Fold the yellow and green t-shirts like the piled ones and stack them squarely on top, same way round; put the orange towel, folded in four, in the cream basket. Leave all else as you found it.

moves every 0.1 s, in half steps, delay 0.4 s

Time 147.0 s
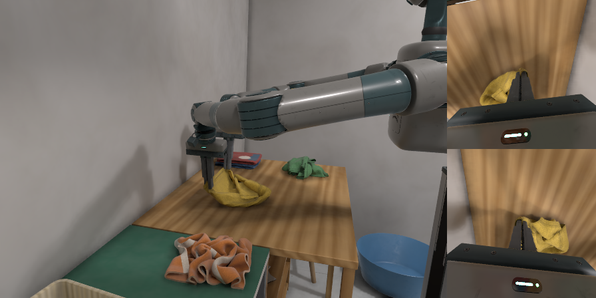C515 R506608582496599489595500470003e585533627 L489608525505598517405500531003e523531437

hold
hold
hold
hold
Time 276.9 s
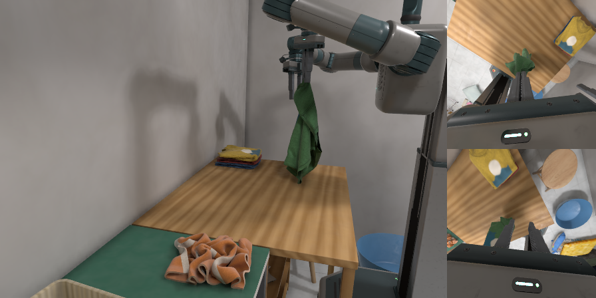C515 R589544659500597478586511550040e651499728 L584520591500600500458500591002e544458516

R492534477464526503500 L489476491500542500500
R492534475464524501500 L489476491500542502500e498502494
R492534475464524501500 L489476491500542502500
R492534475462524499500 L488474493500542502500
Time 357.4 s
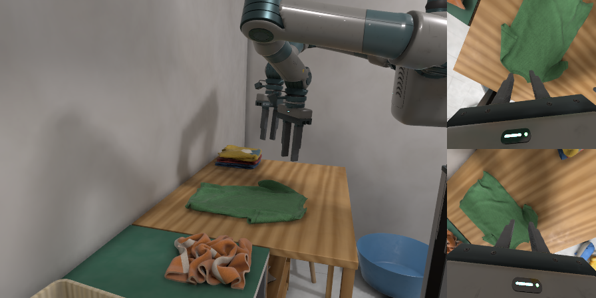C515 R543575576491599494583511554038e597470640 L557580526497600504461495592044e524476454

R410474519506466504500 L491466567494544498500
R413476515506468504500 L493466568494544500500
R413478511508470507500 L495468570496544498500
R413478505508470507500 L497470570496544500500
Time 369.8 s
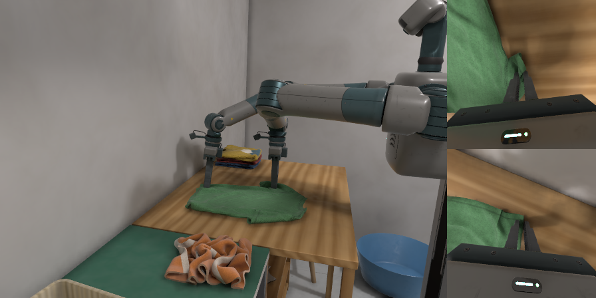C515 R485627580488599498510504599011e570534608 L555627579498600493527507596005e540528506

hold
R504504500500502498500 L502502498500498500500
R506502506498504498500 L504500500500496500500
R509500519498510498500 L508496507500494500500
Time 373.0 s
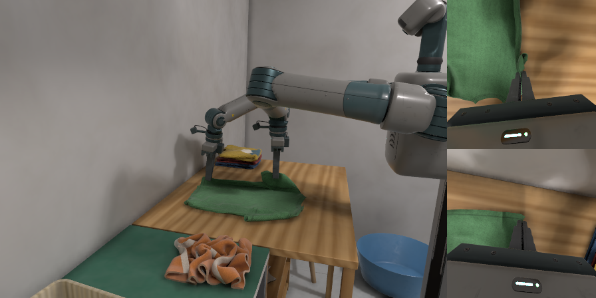C515 R486622586489598514531490595002e570527607 L554614570502600508514492599004e532519489

R496502480514500501500 L484514441510498495500
R495504482514500499500 L484520443510498495500
R497508482516500499500 L486530449512496495500
R497510486518500499500 L487538457514496495500
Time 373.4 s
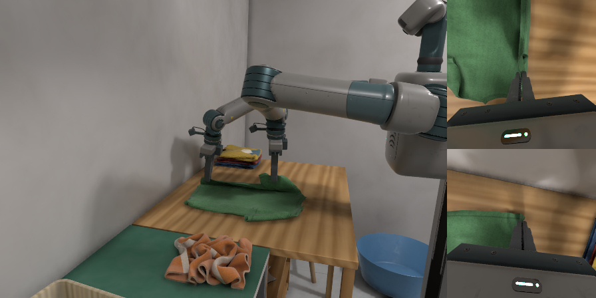C515 R485622583489597521532483593002e567527601 L551613560504599514512486598004e527518475

R499510490516500499500 L492538467514496495500
R501508492514502501500 L496534480510498497500
R502506496 L501522490
hold
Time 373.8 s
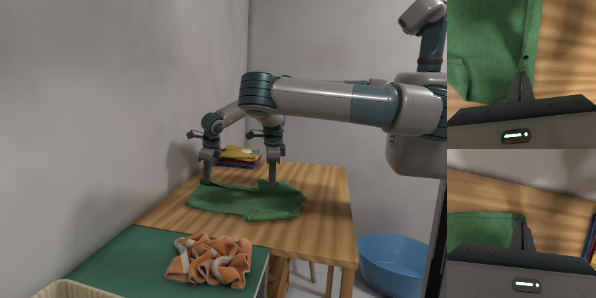C515 R484623580490595529532476592002e564528595 L548617551506598520510479597004e524521462

L502502498502500500500
L502500500
hold
hold
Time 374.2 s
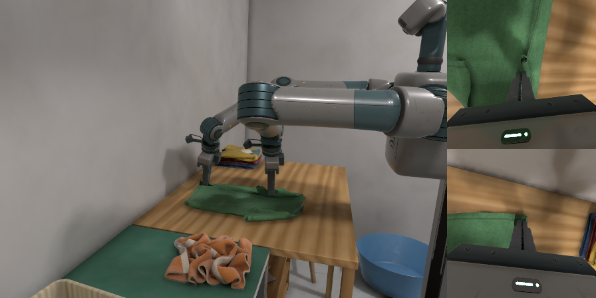C515 R484625579490593536532469590002e563529589 L547622548508596526509474596004e523527453

R499498490494498502524 L497500490500500500526
R496498478488496501500 L494500477e500496480
R492494469484496503500 L490500467496500500500
R491490465484498505500 L489494463494500500500
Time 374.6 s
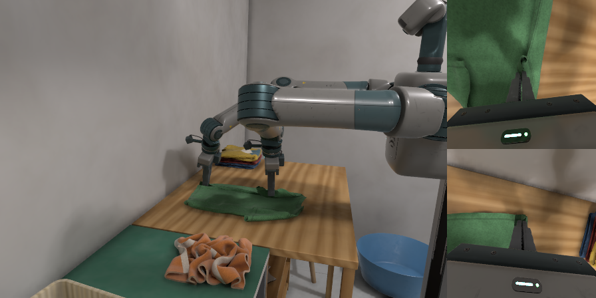C515 R484625579490593536532469589002e563529589 L547623548508596526509473596004e523528453

R491486463484498505500 L491490463490500501500
R492484467486498505500 L491486465488500503500
R496486478 L494488473
hold
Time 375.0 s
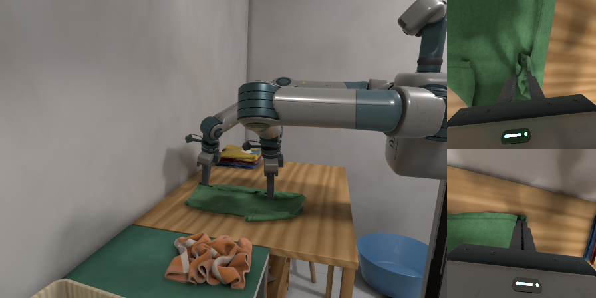C515 R483625576489594531531474591002e563529589 L546623545508596526509473596030e523527450

R500496496 L500496494
hold
hold
hold
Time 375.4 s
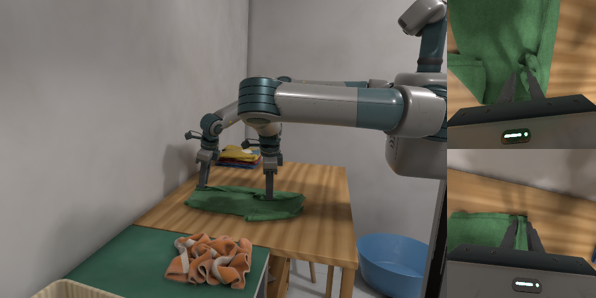C515 R481623571486596523531482593026e563529591 L544621539507598521509479597030e523524448

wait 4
L502498502
hold
hold
hold
R508480503498500500512 L499488490500502502508
R512458503494500502500e507468519 L494474477498502504500
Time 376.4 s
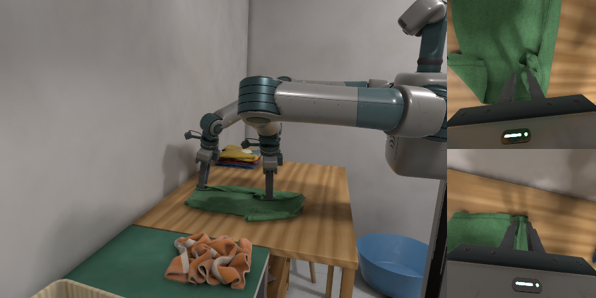C515 R481623571486596523531482594026e563529591 L544621539507598520509479597030e523523448

R522428504490502501500e515448537 L483454461496504506500
R532406502488500501500 L474438450493506508500
R544396499486500501500 L461430439493508510500
R555400494484500499500 L447428434491510509500
R567420485484500497500 L431436431491510509500
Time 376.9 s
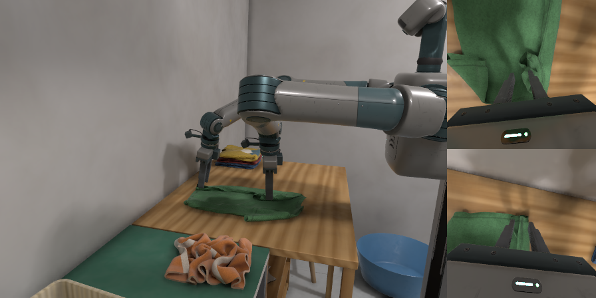C515 R482621571486597522531483594038e564527592 L544620538506598520510480597038e523522447

R578442476486500495500 L419446434491510509500e512464443
R588460471486500493500 L406456441491510509500e512472451
R593472465488500493500 L398464448491510507500e509482463
R599480463489500491500 L393470458493510508500e506492474
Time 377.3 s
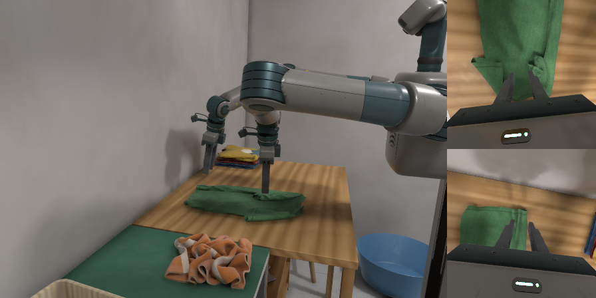C515 R487606571485598515531490595038e569515602 L538610529502599516514483598038e524514439

R601484460491500491500 L386474467494508506500e503498484
R606488456493500489500 L383480481496508506500
R608492450493500489500e517480517 L382484493496508506500
R603498438495500490500 L387492509497510508500
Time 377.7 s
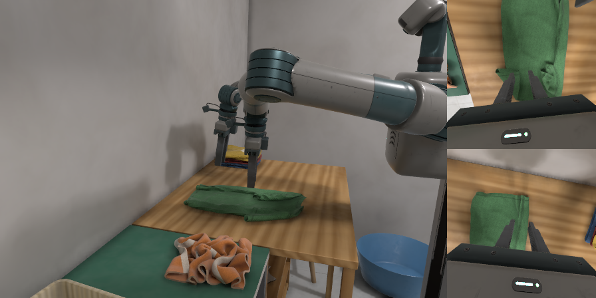C515 R500598567487599508531497595038e575507611 L524602519498599512521489597038e526509430

R596502425495500490500 L392498522497510508500
R581508410497500490500 L402506529499508508500
R568512399497500492500 L409512531500508506500
R552518392 L421516530500506506500
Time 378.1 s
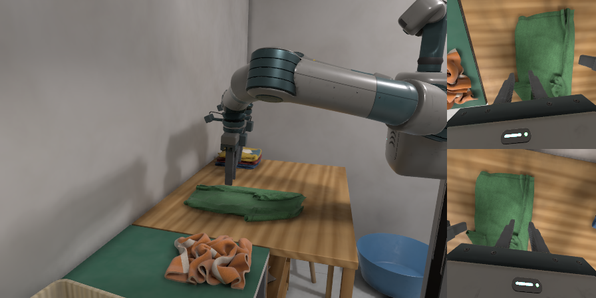C515 R516596560491600503531500595038e579503616 L505599515497599509525492596038e527509428

R543520387498500494500e458510425 L429520531500506506500
R535522384498500494500e456514416 L435522531500506506500
R529522386e458516415 L441526532
R522522401e464520423 L452524526500504504500
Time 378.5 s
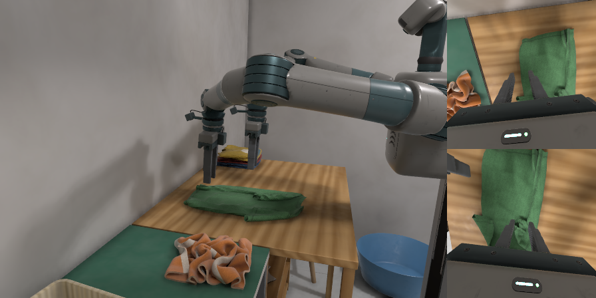C515 R530597547496600501531500595038e577501613 L488599519494599509531493595038e525513436

R514518423498500498500e473518438 L464520521
R510512453 L481510515
L491504509
R505500492
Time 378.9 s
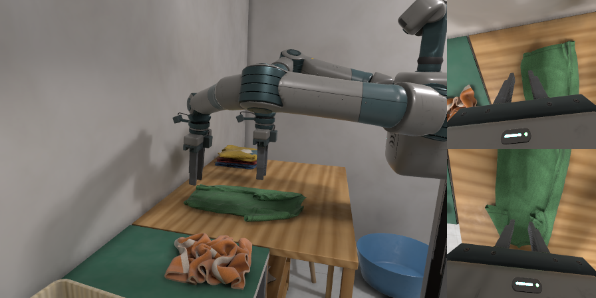C515 R536601529499600501531500595038e571502600 L477603523493599508534494594038e524518445

hold
hold
hold
R500510498498500500496 L502508502500504502500
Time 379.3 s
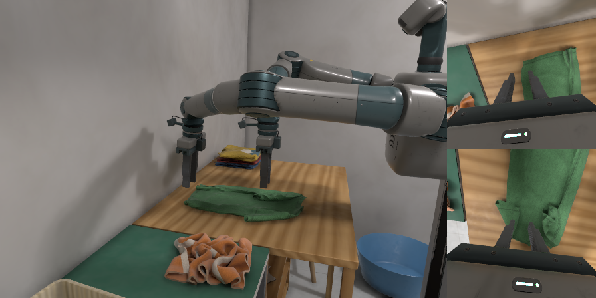C515 R537603519500600500531500595038e567504592 L472606526492599508535495594038e523521450

R498526498496502502500 L502522506500508502500
R496546496494502502500 L501540510500512502500
R494562496494504502500 L501554514500514502500
R492572493492504503500 L499562516500516502500
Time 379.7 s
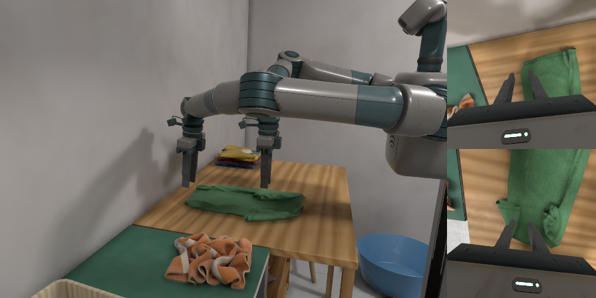C515 R537603518500600500531500595035e567504591 L472606526492599509535495594038e523521450

R495574492492506503500 L499564516500518502500e500544532
R495564492 L499556514500516502500
R496550494494504502500 L503544512500514502500
R498530496496502502500 L502526506
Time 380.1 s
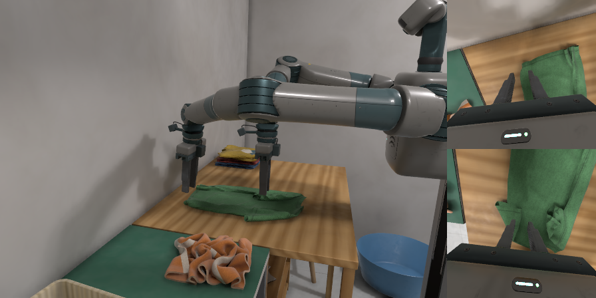C515 R536609518500600498532502595034e566509592 L471611528492599509540495592038e523524452

hold
hold
hold
hold
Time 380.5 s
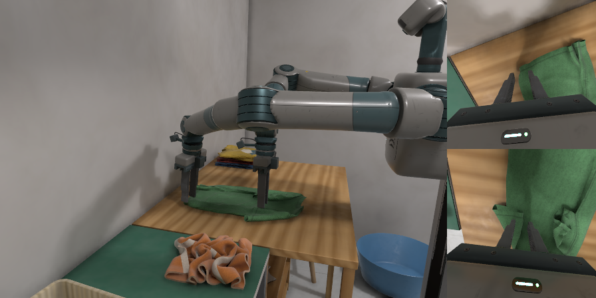C515 R535621516498600493535507594034e565517592 L471621530492599510549496587038e523530455

R500512500e496510494 L502510500
R496522500e495514490 L502522500
R496522500e495514490 L502522500
Re496514494
hold
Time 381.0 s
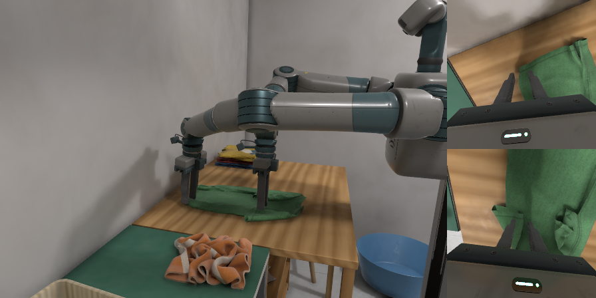C515 R535622516498600493535507593034e565519593 L471623530492599510550496587038e523531456

hold
hold
L502498500
L502500500
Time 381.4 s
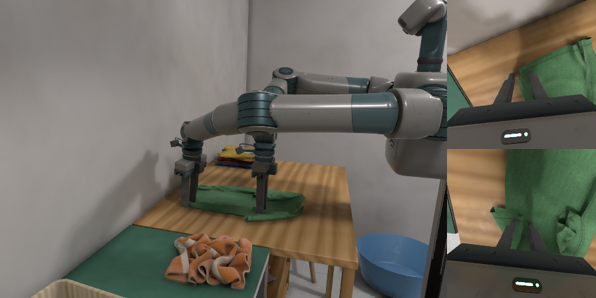C515 R534626516498600493535507593034e564520591 L471626530492599510550496587038e523533456

L502502500
L502502502
L502502502
L502504502
L502504500
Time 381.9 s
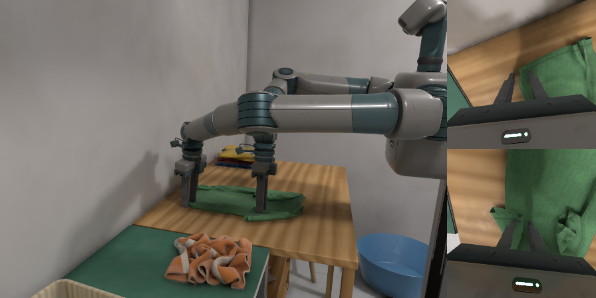C515 R534626516498600493535507593034e564520591 L471626530492599510550496587038e523533456

L502506500
L502504500
R502500500
hold
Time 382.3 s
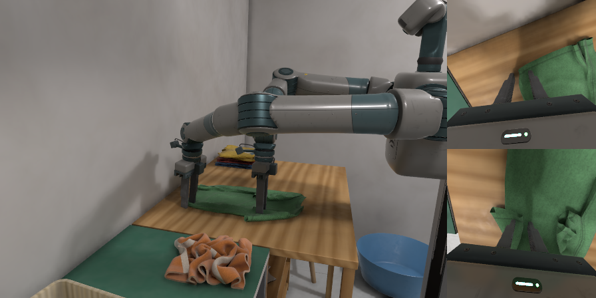C515 R534626516498600493535507593034e564520591 L471627530492599510550496587038e523534457

hold
hold
L502502500
hold
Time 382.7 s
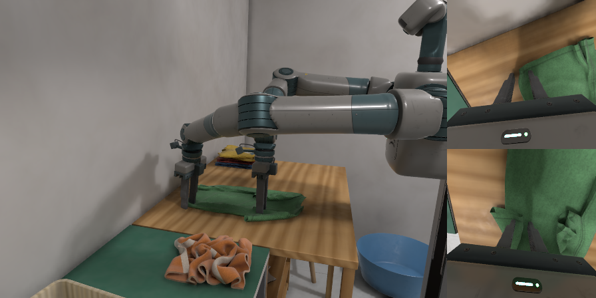C515 R534626516498600493535507593034e564520591 L471627530492599510550496587038e523534457

hold
L504502502498500502488
L506502506
L506504506498500502497
L506504504500500500490
hold
L502504500500500500510
